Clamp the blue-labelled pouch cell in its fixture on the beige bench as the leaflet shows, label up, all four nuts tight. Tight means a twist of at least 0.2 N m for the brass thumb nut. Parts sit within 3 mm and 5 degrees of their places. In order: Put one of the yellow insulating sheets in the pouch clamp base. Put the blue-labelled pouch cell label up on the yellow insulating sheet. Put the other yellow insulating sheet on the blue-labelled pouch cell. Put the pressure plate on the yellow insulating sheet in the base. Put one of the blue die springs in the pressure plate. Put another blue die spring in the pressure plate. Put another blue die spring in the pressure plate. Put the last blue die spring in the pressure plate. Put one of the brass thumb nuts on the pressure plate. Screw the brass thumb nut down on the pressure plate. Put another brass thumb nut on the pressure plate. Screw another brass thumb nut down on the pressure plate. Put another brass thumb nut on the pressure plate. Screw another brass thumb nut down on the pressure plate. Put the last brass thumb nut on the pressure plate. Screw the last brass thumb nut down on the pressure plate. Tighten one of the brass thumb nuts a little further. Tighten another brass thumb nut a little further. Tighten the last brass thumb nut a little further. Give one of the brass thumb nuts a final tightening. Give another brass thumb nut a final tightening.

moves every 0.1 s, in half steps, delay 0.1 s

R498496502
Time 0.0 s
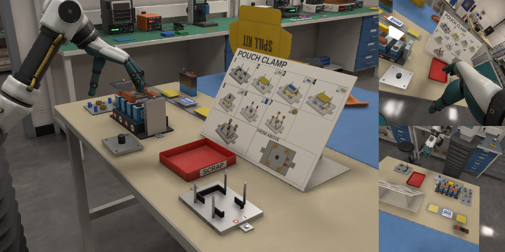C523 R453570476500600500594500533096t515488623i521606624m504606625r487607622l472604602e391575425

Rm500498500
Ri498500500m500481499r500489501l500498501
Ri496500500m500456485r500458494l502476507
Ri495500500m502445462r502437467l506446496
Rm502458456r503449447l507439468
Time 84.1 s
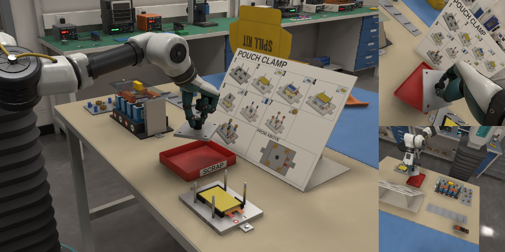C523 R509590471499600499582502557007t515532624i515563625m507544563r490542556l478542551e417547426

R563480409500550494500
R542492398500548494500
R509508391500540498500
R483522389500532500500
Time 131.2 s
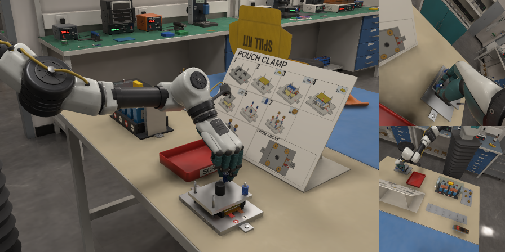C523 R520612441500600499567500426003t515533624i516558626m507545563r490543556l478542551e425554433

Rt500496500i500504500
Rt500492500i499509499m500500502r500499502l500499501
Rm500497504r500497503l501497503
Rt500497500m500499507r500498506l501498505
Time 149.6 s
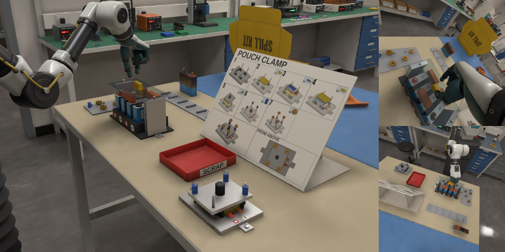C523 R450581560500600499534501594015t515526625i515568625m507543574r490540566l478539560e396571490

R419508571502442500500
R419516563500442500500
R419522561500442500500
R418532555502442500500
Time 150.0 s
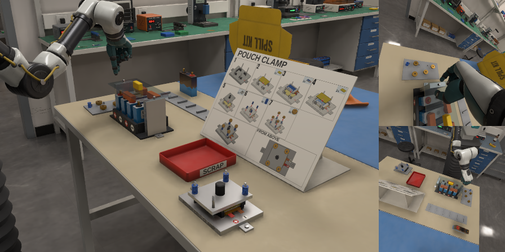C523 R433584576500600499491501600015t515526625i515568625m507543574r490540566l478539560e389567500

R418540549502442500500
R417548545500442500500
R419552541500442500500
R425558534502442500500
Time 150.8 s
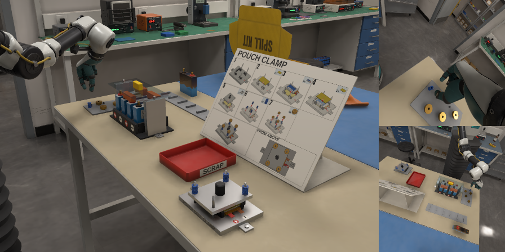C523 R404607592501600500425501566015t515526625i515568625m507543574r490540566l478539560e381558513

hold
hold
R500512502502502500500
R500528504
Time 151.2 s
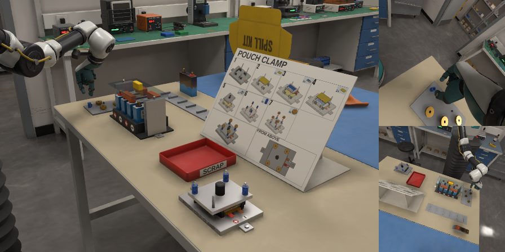C523 R404609592501600500423500564015t515526624i515568625m507543574r490540566l478539560e381558513

R500536502
R500534500500500500500
R500530498
R500522500
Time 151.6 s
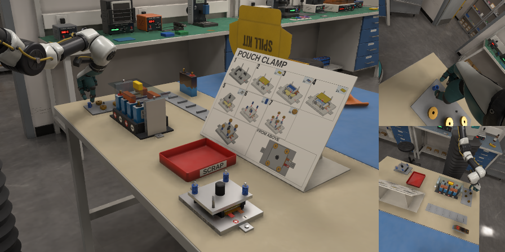C523 R404617593500600500423500564015t515526625i515568625m507543574r490540566l478539560e383556514

R498510500
hold
hold
hold
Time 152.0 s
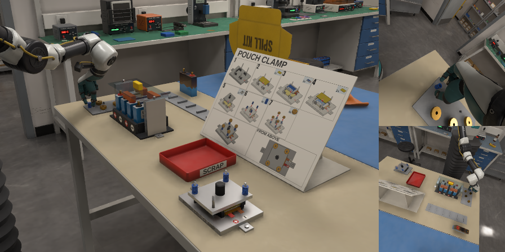C523 R404620593500600500424500564015t515526624i515568625m507543574r490540566l478539560e384556514

Rt500505500i500495500
hold
Rt500505500i500495500
Rt500505500i500495500
Rt500505500i500495500
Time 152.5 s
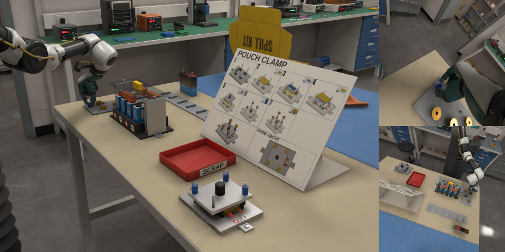C523 R404620593500600500424500564007t515531625i515563625m507543574r490540566l478539560e384556514

Rt500505500i501495500
Rt500505500i501495500
Rt500502499i500497499
Rt501506498i501494498m500500499r500500499l501500499
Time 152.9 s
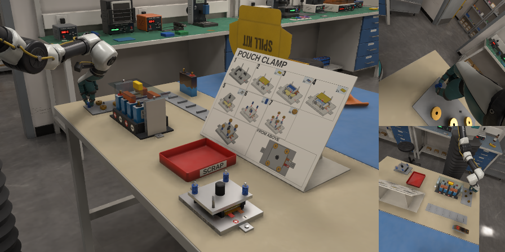C523 R404620593500600500424500564002t515534625i516559626m507543574r490540566l478539560e384556514

Rt501509497i501491497m500500497r500500497l501500497
R498484498i501492497
R498460498t501509497m500500497r500500497
R504434496500506500500i502492497m500500497r500500497l501501498
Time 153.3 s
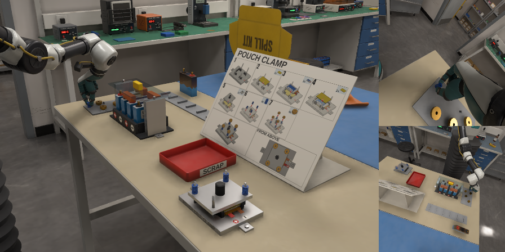C523 R404618593500600500424500564001t515535624i516558625m507543571r490540563l479539557e383557514

R515410491500516500500m500500497l501501498
R534404479500532500500m500500497r500500497l500501498
R556414469498548500500
R569430462498556502500m500500497r500501497l500500498
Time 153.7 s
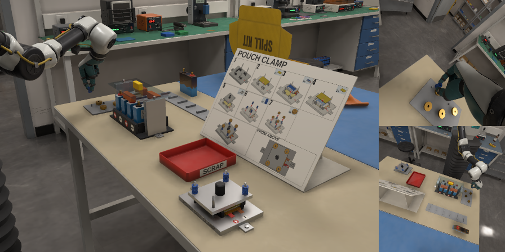C523 R410600590500600501436500577001t515535624i517559625m507544568r490540560l479540555e382562509

R577438458498560502500
R578446452498560500500m500500497r500501498l500501498
R578452450500558500500
R578460444500558500500
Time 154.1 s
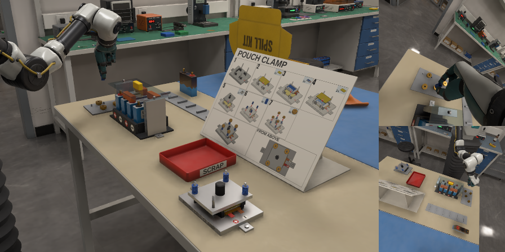C523 R427587580499600500475500597001t515535624i517559625m507544565r490541557l478541552e389567501

R577466440498558500500m500501499r500501499l500501499
R577476434498558500500
R577482430500560500500
R572490424500560498500m500501499r499501499
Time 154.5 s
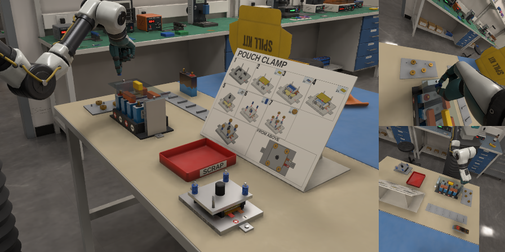C523 R444582567499600500518500598001t515535624i517559625m507545563r490542556l478542551e396570490

R570494418498558498500
R567500412498558500500
R565504406500560500500
R560508401500560498500
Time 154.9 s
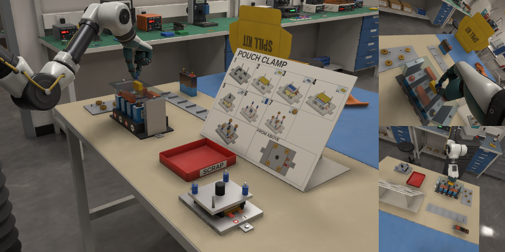C523 R460582548499600500559501581002t515535624i517559625m507545563r490542556l478542551e403573475

R556508399498558498500
R554510393498560500500
R549510390498560500500
R545510388498558498500
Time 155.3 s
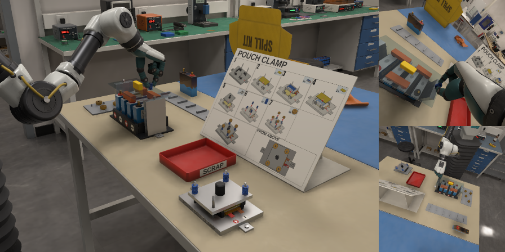C523 R473584526499600500588501547002t515535624i517559625m507545562r490542556l478542551e409573455

R543510386498558498500
R539512384498560500500
R539512384500560500500t502509498i500491498r500501500
R537512385500560500500
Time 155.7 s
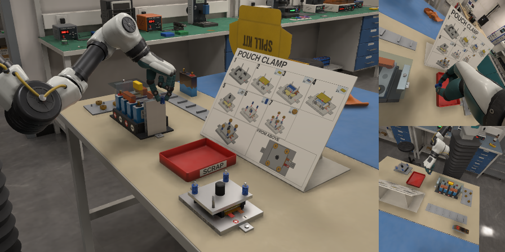C523 R482587501499600500600501505002t515535624i517559625m507545562r490542556l478542551e416564433

R533512385498560500500
R531512389498558500500
R529512391500558500500
R527512393500560500500
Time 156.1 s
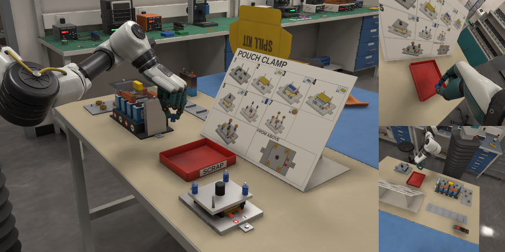C523 R489591479499600500595501468001t516536624i516559626m507545562r490543556l478542551e422551419

R526512396500560500500
R524512400500560500500
R522510406500560500500
R521512408500560500500
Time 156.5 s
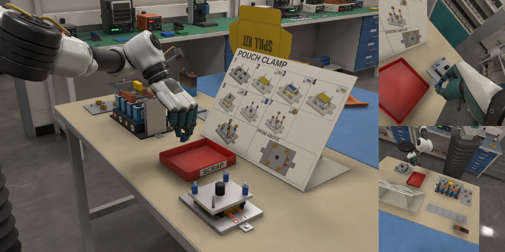C523 R495595454499600500567501426001t516536624i516559626m507545562r490543556l478542551e430523410

R517512412500560500500
R517508408498554500500
R524504400498542500500t500508497i502490496
R535498393498528498500
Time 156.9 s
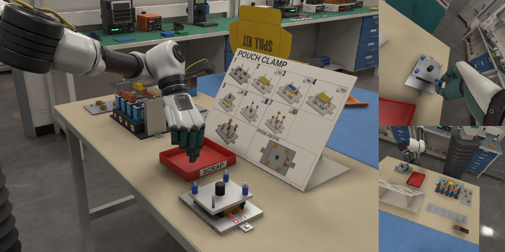C523 R501598434499600501532501405001t516536624i516559626m507545562r490543556l478542551e430523410

R542498394500516498500
R533508417500508498500
R516524453i501492498
R501528484498500500500
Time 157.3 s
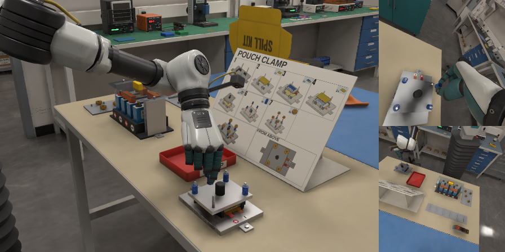C523 R509600414500600501520501402002t516535624i516558625m507545562r490543556l478542551e429529411

R494514500
hold
hold
hold
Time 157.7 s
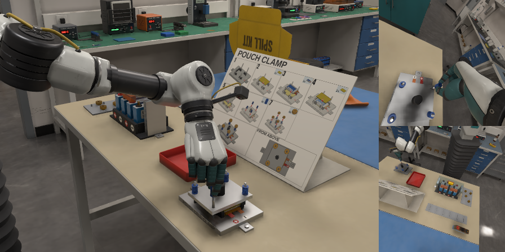C523 R509604414500600500521500402002t516535624i516559626m507545562r490543556l478542551e428534412

hold
hold
hold
R494494500
hold
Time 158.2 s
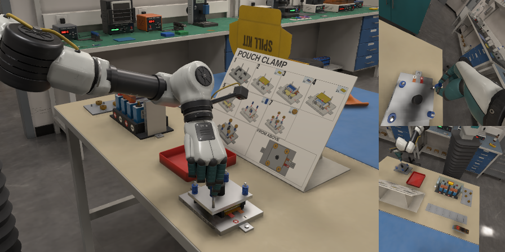C523 R509604414500600500521500402002t516535624i516559626m507545562r490543556l478542551e428534412

hold
hold
R496496502
R496498504
R498498504
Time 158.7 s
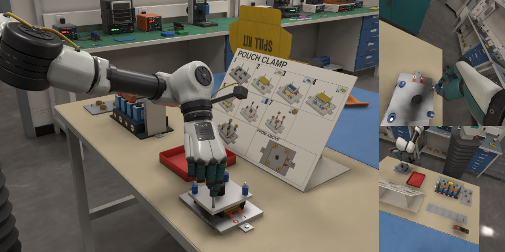C523 R509604414500600501521501402002t516535624i516559626m507545562r490543556l478542551e428535413

R498498504t499508498i501490497
R496502504
R496504502
R496506500
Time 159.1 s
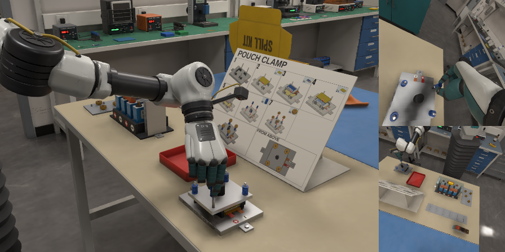C523 R510605414500600500521500402002t515535624i516558626m507545562r490543556l478542551e427538414

R496506500
R496506500
R496506500
R496508500
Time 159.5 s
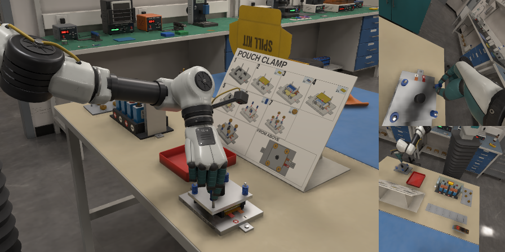C523 R510607414500600500521500402002t515535624i516558626m507545562r490543556l478542551e427541416

R496506502
R496504502
R494506500t502509498i502491497
R496508500
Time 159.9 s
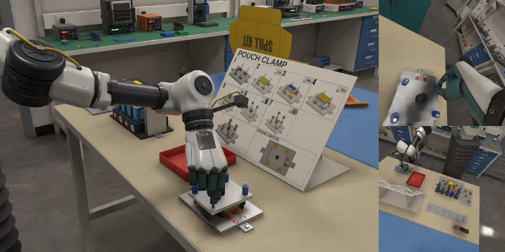C523 R510610414500600500521500402002t515535624i516558626m507545562r490543556l478542551e426543418

R496506500
R496504500
hold
hold
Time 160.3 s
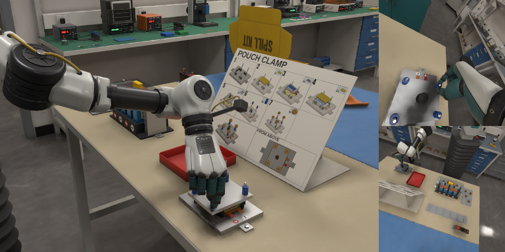C523 R510612414500600500521500402002t516535625i517558626m507545562r490543556l478542551e426545419

hold
Rt500508498i500493498
Rt500503499i500497499
Rt500499500i500501500
Rt500497500i500503500
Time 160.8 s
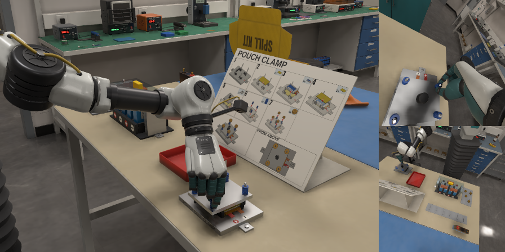C523 R510612414500600500521500402003t515534625i516558626m507545562r490543556l478542551e426545419

Rt500495500i500504500
Rt500486499i499514499m500499504r500498503l501498502
Ri499514500m500500505r500497504l500499503
Rt500491500i499510500m500499504r500498506l501498505
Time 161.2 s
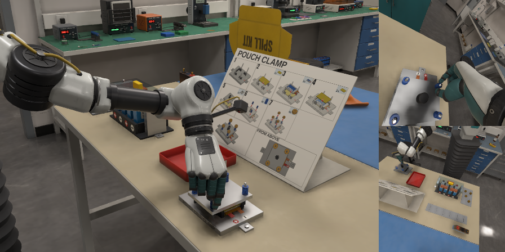C523 R510612414500600500521500402016t515525625i516567625m507545564r490542557l478541552e426545419

Rt500497500m499500506l500499503
Rm499500506
Rm500500505r500500502l500500502
Rm500499503r500500502
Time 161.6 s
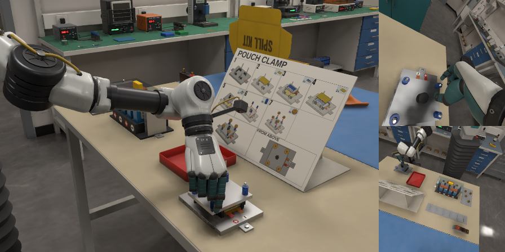C523 R510612414500600500521500402025t515519624i515574626m506544572r490540562l478540556e426545419

Rm500500501r500500502
Rm500500501r500500502l501500501
R496492500m500500501r500500502l501500501
R496476500
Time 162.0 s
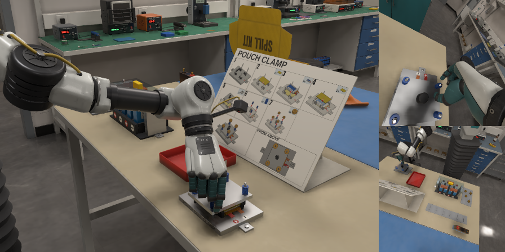C523 R510612414500600500521500402024t515519624i515574626m506544574r490540565l479540558e426545419

R496454502l500499501
R494440523498488500500
R488438547498474502500
R482448574498462504500
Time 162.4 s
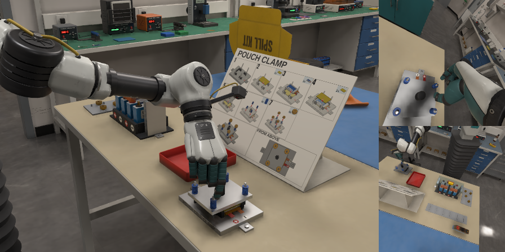C523 R509602419500600499530499404024t515519624i515574626m506544574r490540566l478539559e428531411

R474466600498452504500
R467480617498446504500
R466486621496444504500
R466488619496446504500
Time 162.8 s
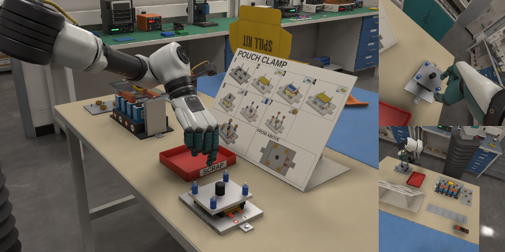C523 R503597442498600496563498422024t515519624i515574626m506544574r490540566l478539559e429528410

R464488621498448502500
R464486621498448502500
R462486623498448500500
R462486623500448500500
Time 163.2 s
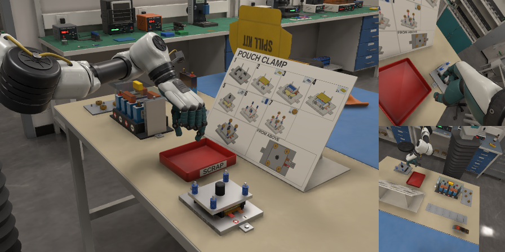C523 R496594468498600494588499452024t515519624i515574626m506544574r490540566l478539559e422551420

R462484621500448500500
R460484620502446500500
R457482618502448500500
R455482616504448502500
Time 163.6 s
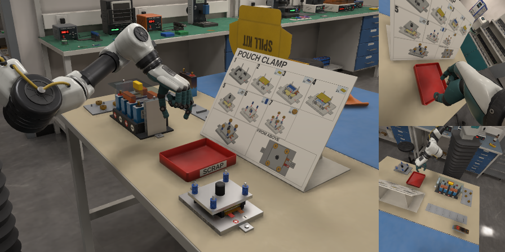C523 R489592490500600494599499485024t515519624i515574626m506544574r490540566l478539559e417563433

R453480616504448502500
R449478614504446502500
R447476611506446504500
R445476609506446504500
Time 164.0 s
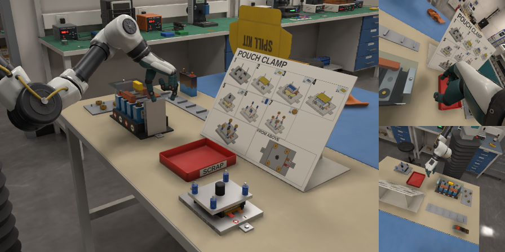C523 R478587518500600497596501529024t515519624i515574626m506544574r490540566l478539559e409573456

R442476607506446504500
R436476605504444506500
R434476602505444508500
R430478600504444506500
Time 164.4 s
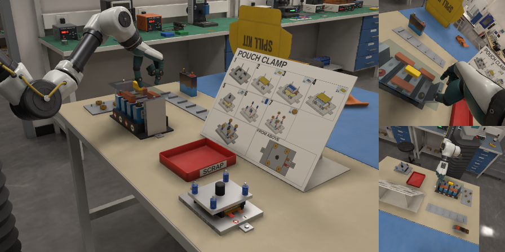C523 R465582541497600500576502565024t515519624i515574626m506544574r490540566l478539559e403574473

R426482598502444506500
R422488597502442506500
R417494595502442504500
R415502591502442502500
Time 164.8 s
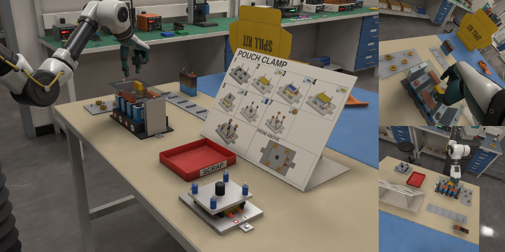C523 R448581562493600499542504590024t515519624i515574626m506544574r490540566l478539559e396570490

R413510589502442502500
R415524585502442500500
R416536581502444498500
R418550579504444496500
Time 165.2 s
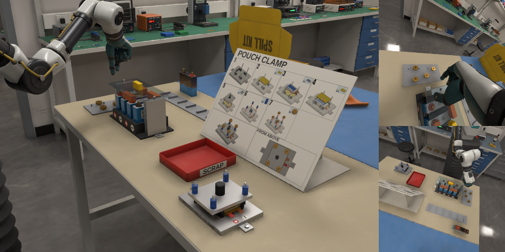C523 R430586581494600497500503600024t515519624i515574626m506544574r490540566l478539559e387565503

R424558574505448494500
R427566566505450494500
R434570557506454496500
R451568542506464496500
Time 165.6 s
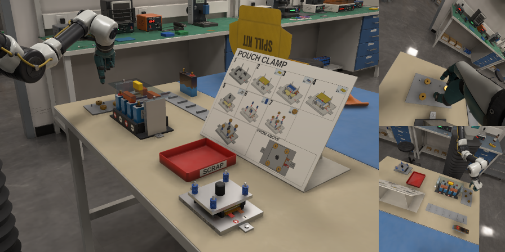C523 R417598595498600498467501594024t515519624i515574626m506544574r490540566l478539559e383561510

R472554522504480498500
R489536507502492498500
R496514500
R498502498502500500500
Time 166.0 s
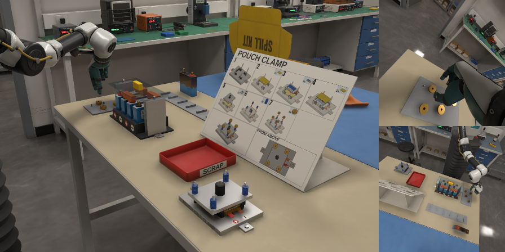C523 R412609600500600500454500589024t515519624i515574626m506544574r490540566l478539559e382557514

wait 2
R498496500
R498498500
R498512500
R498528500
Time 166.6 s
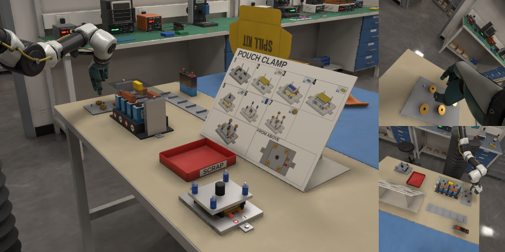C523 R412610600500600500454500589024t515519624i515574626m506544574r490540566l478539559e382557514

R500538500
R500538500
R498532498
R498524498
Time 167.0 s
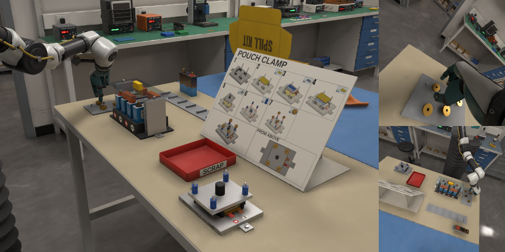C523 R412618600500600500454500589024t515519624i515574626m506544574r490540566l478539559e384556514

R498512498
hold
hold
hold
hold
